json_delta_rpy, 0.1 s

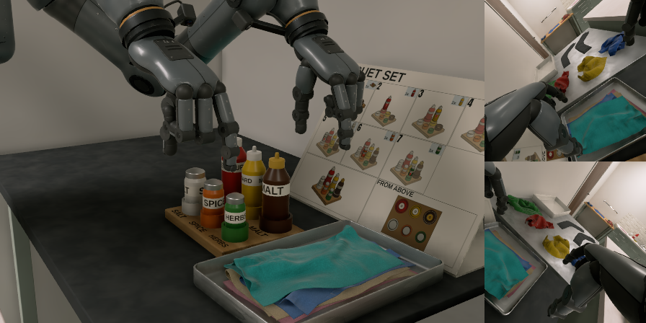R 504 -36 216, 1 1 -100, 87 -48 1, 56, tips 17 -3 124, 28 95 125, 6 44 75, -13 40 67. L 624 155 209, 1 2 -100, -83 56 0, 55, tips 17 2 124, 28 -95 125, 6 -44 75, -13 -40 66. Base. Camera 753 -621 390, -30 91 -28, 95 31 1

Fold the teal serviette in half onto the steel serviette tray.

{"right": {"position": {"x": -3.7, "y": -6.8, "z": 6.3}, "rotation": {"roll": -0.3, "pitch": -0.8, "yaw": 1.2}, "grip": 0.66, "thumb": {"thumb_x": 0.1, "thumb_y": -5.5, "thumb_z": -0.9}, "index": {"index_x": 0.2, "index_y": 5.6, "index_z": -0.9}}, "left": {"position": {"x": -6.8, "y": -5.7, "z": 6.2}, "rotation": {"roll": -0.8, "pitch": -0.7, "yaw": 0.5}, "grip": 0.65, "thumb": {"thumb_x": -0.1, "thumb_y": 5.2, "thumb_z": 0.1}, "index": {"index_x": 0.1, "index_y": -5.5, "index_z": 0.0}}}
